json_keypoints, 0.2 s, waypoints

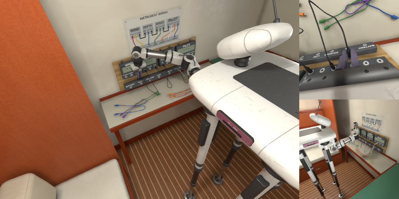R 828 228 992, 16 0 -99, -2 100 0, 11. Base. Camera -188 524 1705, 69 -24 -68, -42 -90 -11
{"arm": {"points": [808.3, 227.9, 1110.9, 827.9, 212.1, 992.5, 827.4, 243.4, 992.4]}, "base": [0.0, 0.0, 0.000]}

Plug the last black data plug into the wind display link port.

{"arm": {"points": [821.2, 227.0, 1109.7, 841.6, 216.5, 991.5, 841.4, 236.9, 991.4]}}
